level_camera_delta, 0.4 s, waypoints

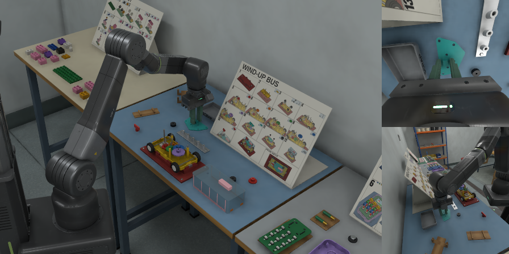R 24 1161 1740, 0 100 0, -78 0 -63, 22. Base. Camera 1980, 0 57 82, 100 0 0

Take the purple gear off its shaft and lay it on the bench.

R498425488500500500500 B500500500
